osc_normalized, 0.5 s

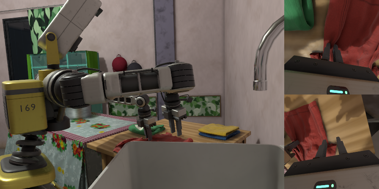R 515 -122 102, 20 9 -98, 0 -100 -10, 31. L 518 97 20, 15 0 -99, 1 -100 0, 12. Base. Camera -169 -877 400, 56 82 -12, 82 -56 -5

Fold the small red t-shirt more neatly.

[0.000, 0.000, 0.000, 0.000, 0.000, 0.000, 0.43, -0.001, -0.007, 0.019, 0.000, 0.000, 0.000, 0.90, 0.000, 0.000, 0.000]
